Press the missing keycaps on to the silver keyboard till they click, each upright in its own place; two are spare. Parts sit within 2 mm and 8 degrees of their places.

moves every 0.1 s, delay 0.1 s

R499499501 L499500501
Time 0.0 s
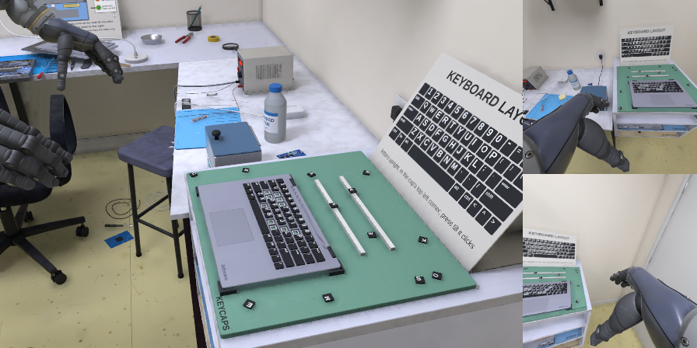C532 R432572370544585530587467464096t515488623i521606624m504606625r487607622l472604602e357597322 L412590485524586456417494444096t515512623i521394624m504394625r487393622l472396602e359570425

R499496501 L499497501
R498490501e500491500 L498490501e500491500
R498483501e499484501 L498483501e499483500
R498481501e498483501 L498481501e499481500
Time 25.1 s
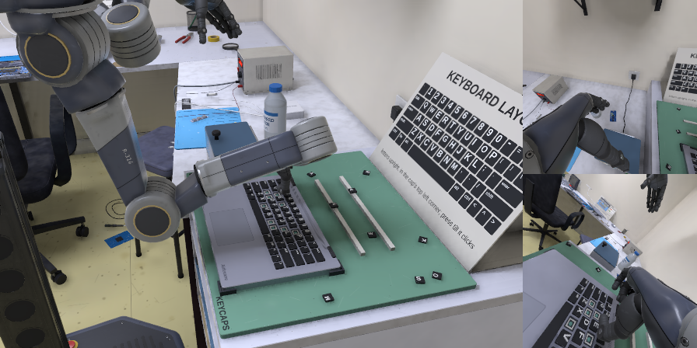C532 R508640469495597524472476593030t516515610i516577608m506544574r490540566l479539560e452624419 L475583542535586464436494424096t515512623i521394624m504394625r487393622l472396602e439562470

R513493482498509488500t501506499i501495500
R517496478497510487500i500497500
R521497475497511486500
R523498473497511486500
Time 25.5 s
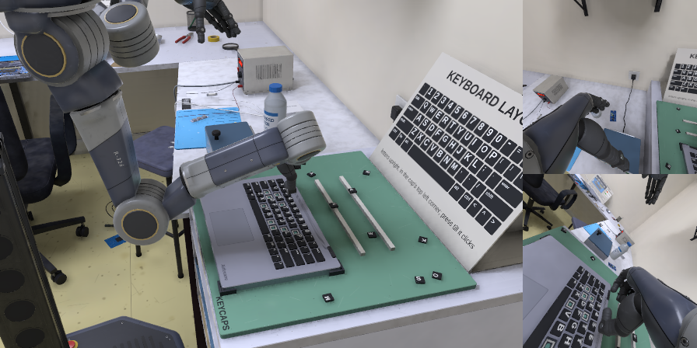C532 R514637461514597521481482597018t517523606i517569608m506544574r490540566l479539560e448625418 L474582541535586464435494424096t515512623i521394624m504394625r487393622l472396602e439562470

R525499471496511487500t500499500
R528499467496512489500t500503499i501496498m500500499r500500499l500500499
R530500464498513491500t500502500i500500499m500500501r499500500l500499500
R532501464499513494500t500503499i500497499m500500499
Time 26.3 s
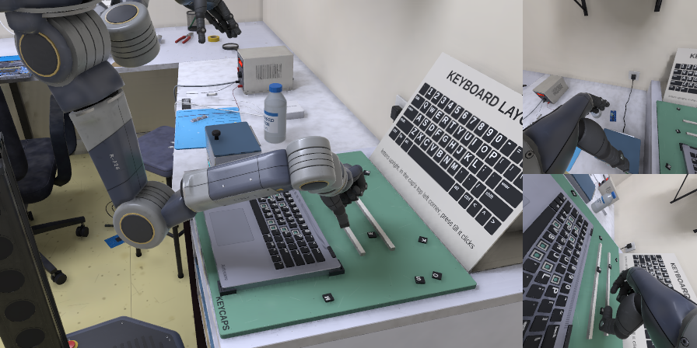C532 R542637431542591503514490598014t517526606i517567607m506543574r490540566l478539560e452623414 L474582541535586464436494424096t515512623i521394624m504394625r487393622l472396602e439562470

R534503465501512509500
R532503466501511511500
R529504469502510513500
R526504473502510514500
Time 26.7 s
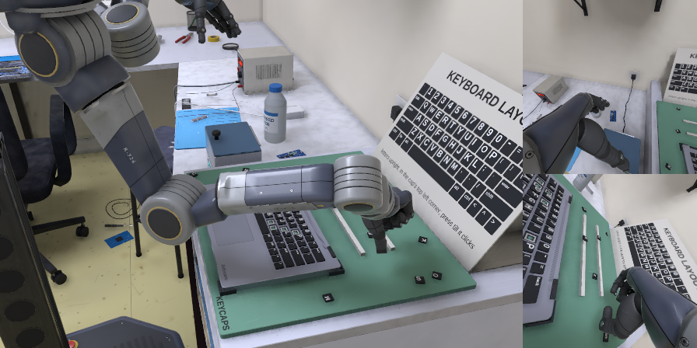C532 R557639415530595499533491594014t517526606i517568608m506543575r490540566l478539560e467615408 L474582541535586464436494424096t515512623i521394624m504394625r487393622l472396602e439562470

R523504477502509514500
R518504482501507513500
R512504487501506511500
R506504493501504507500
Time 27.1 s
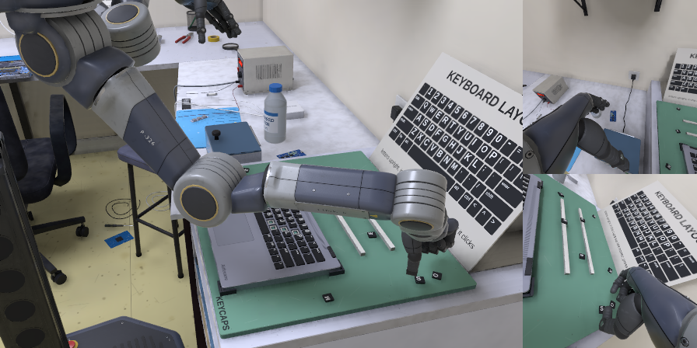C532 R567642404508600499546497589014t517526606i517568608m506543575r490540566l478539560e482600402 L474582541535586464436494424096t515512623i521394624m504394625r487393622l472396602e439562470

R502503497500503504500
R500502499
hold
R498499501500500500500
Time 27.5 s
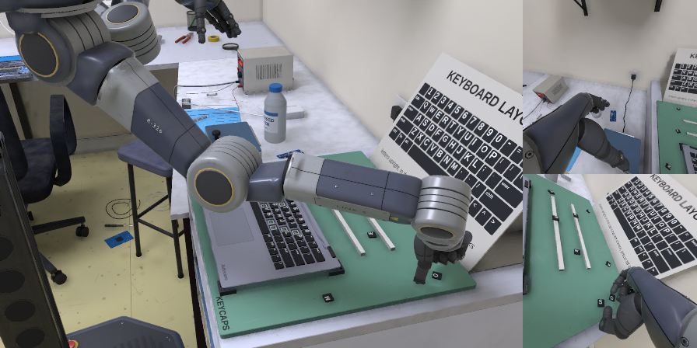C532 R569644402500600500550500586014t517526606i517568608m506543575r490540566l478539560e486594400 L474582541535586464436494424096t515512623i521394624m504394625r487393622l472396602e439562470

hold
hold
hold
R499507501500498500500
R499514501500496500500
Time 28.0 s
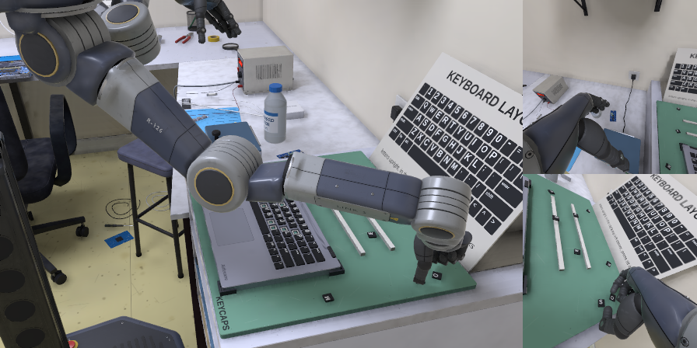C532 R569644402500600500550500587014t517526606i517568608m506543575r490540566l478539560e486594401 L474582541535586464436494424096t515512623i521394624m504394625r487393622l472396602e439562470

R499514501
R499510500
R498506500
R498503500
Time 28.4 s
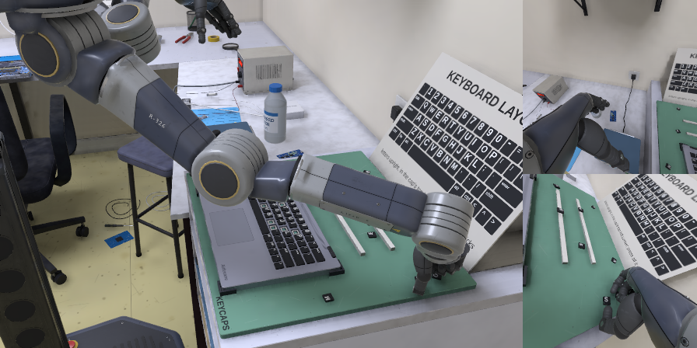C532 R569650402500600500547500588014t517526606i517568608m506543575r490540566l478539560e488591400 L474582541535586464436494424096t515512623i521394624m504394625r487393622l472396602e439562470

hold
hold
hold
Rt501504500i500495500
hold
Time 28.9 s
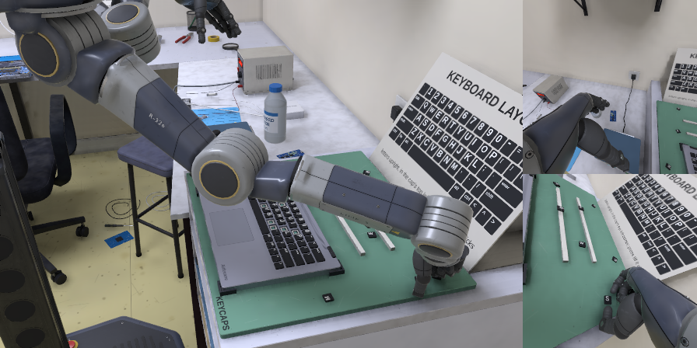C532 R570651402500600500547500588014t517526606i517568608m506543575r490540566l478539560e488591400 L474582541535586464436494424096t515512623i521394624m504394625r487393622l472396602e439562470

Rt501504500i501495500
Rt500503500i500495500
Ri501495500
Rt500502500i501495500
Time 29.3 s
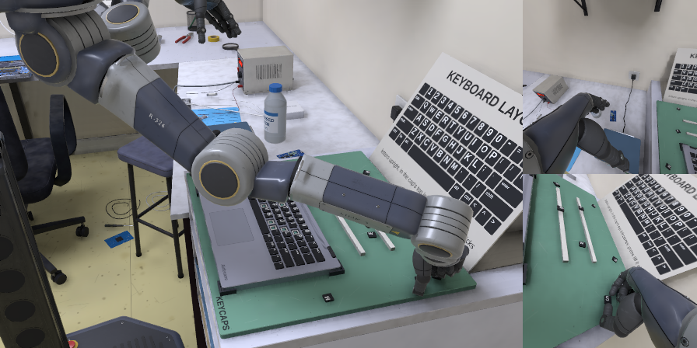C532 R569651402500600500547500588006t517531606i518561608m506543575r490540566l478539560e488591400 L474582541535586464436494424096t515512623i521394624m504394625r487393622l472396602e439562470

Rt500503500i501495500
Rt500503500i500495500
Rt500501499i500498499m500500499
Rt501503498i501496497m500500497r500500497l501501498
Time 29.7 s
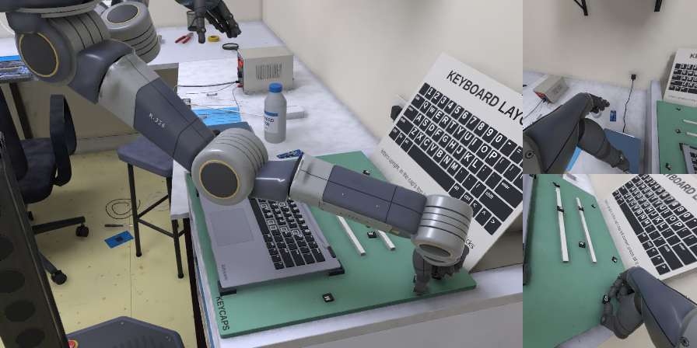C532 R569651402500600500547500588004t517532607i518558609m506543575r490540566l478539560e488591400 L474582541535586464436494424096t515512623i521394624m504394625r487393622l472396602e439562470

R498497501
R498493501t501505498i501494497m500500497r500500497l501501497
R497491502500501498500t500504498m500500497r500500497l500500497
R495490503499503495500
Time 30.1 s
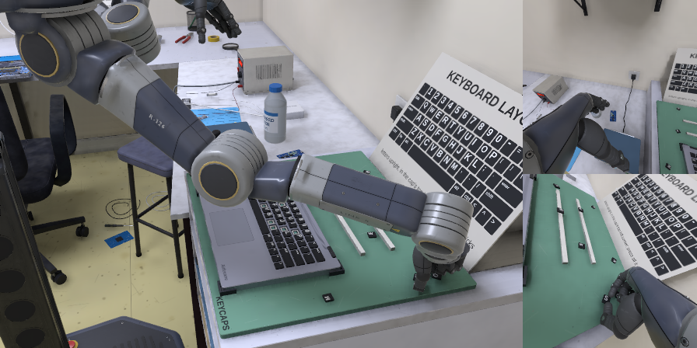C532 R570649402500600500547500588003t518532607i519558608m506544571r490540563l479540557e488591400 L474582541535586464436494424096t515512623i521394624m504394625r487393622l472396602e439562470

R490490507499504492500m500500497r500500497l500500498
R485490512499506489500m500500497r500500497l500501498
R480490516500508487500
R475491520501509486500m500500497r500501498l500501498e455539517
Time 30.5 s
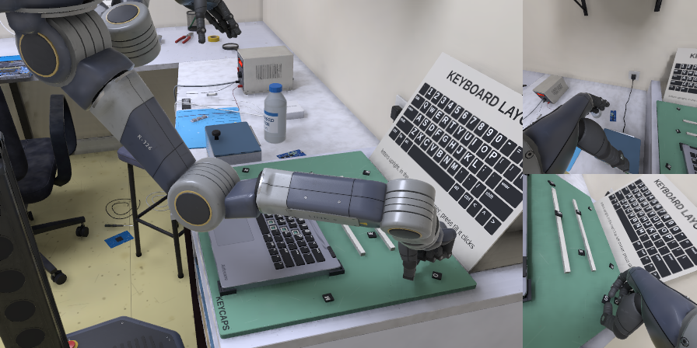C532 R565645406514599498554494584003t518532607i518558608m507544567r490540560l479540554e477605404 L474582541535586464436494424096t515512623i521394624m504394625r487393622l472396602e439562470

R472492524502509486500
R469493527504510486500
R466493529505511487500m500501499r499501499
R463494532507512490500
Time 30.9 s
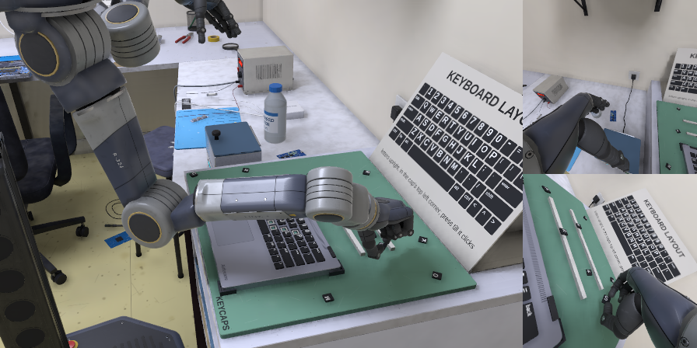C532 R554642416534594498563478575003t518532607i518558608m507544565r490541558l478541553e455621413 L474582541535586464436494424096t515512623i521394624m504394625r487393622l472396602e439562470

R461495534509512493500
R461496535510512497500
R461497535510512501500
R461498535510512503500
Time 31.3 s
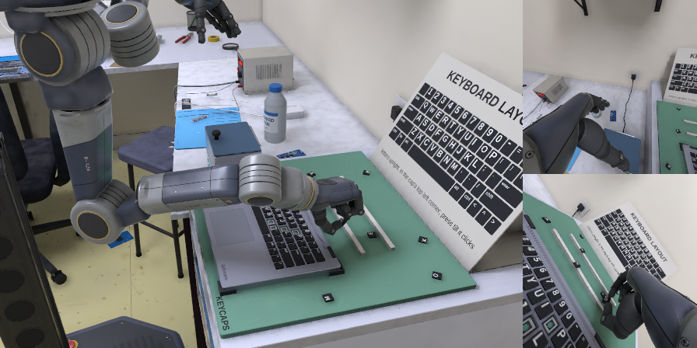C532 R539640429542591503572465560004t518532607i518558608m507545564r490541558l478541552e430627422 L474582542535586464436494424096t515512623i521394624m504394625r487393622l472396602e439562470

R463499535509512506500
R465500534507512510500
R467501532506512512500
R470502529504511513500
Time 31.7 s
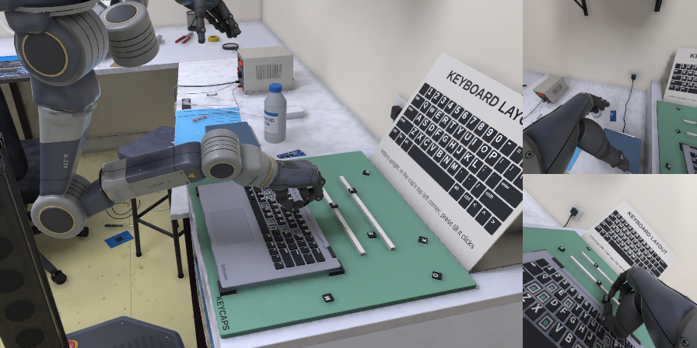C532 R521640446532594507586468539004t518532607i518558608m507545564r490541558l478541552e412626425 L474582542535586464436494424096t515512623i521394624m504394625r487393622l472396602e439562470

R473503527502511515500
R475505525500511515500
R478506521498510514500
R483506516497508512500
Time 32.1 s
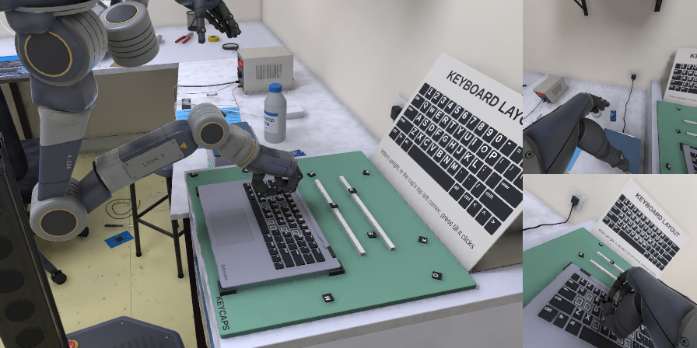C532 R509642458513599505596486523004t518532607i518558608m507545564r490541558l478541552e410625422 L474582542535586464436494424096t515512623i521394624m504394625r487393622l472396602e439562470

R488506511497506509500t499505497r500501500
R493506507497505506500
R497506504498503503500
R498504501
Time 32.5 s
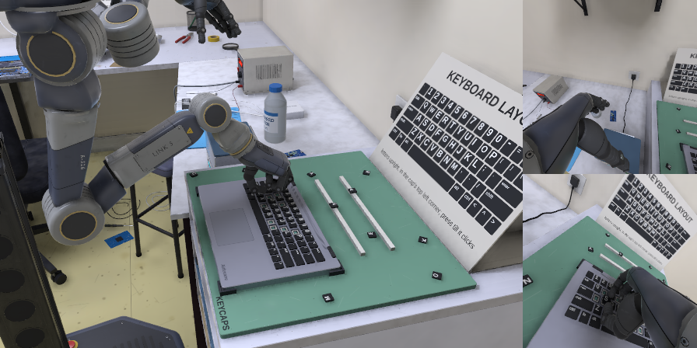C532 R504645462501600500599499515004t517532607i518558609m507545564r490542558l478541553e416627420 L474582542535586464436494424096t515512623i521394624m504394625r487393622l472396602e439562470

R498502500500500501500
R499500500
hold
hold
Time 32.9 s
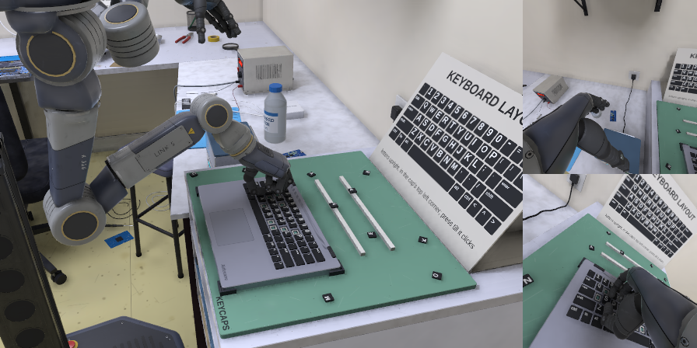C532 R504646462500600500599500514004t517532607i518558609m507545564r490542558l478541553e417627420 L474582542535586464436494424096t515512623i521394624m504394625r487393622l472396602e439562470

hold
hold
R500501498500501500500
R501503496500502500500
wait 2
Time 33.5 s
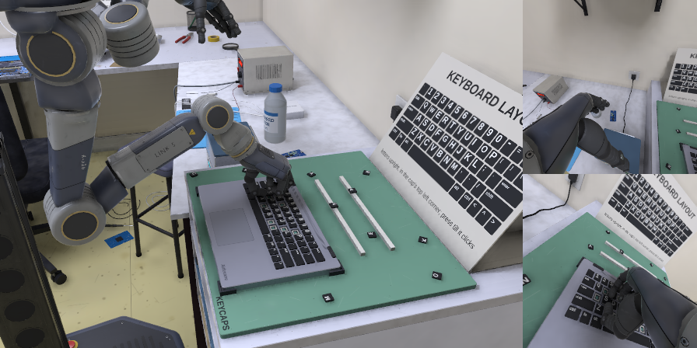C532 R505647461500600500599500513004t517532607i518558609m507545564r490542558l478541553e417627421 L474582542535586464436494424096t515512623i521394624m504394625r487393622l472396602e439562470

hold
R499500500t500502499i501497499
R499501500t499500500i500499500
Rt500498500i500502500
R500498500500500499500t500497500i499503500
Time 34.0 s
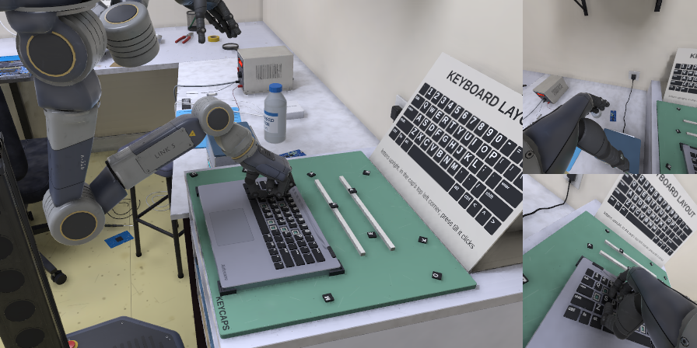C532 R505647461500600500599500513004t517532607i519558609m507545564r490542558l478541553e417627421 L474582542535586464436494424096t515512623i521394624m504394625r487393622l472396602e439562470

R502491501500500497500t500495501i499505500
R504484502501500495500t500492501i499510499m500499503r500500502l500500502
R510482504501500490500t498486501i498517499m500499506r500498503l501498503
R515483505502500485500t497484508i497522510m500499507r501497504l501497503
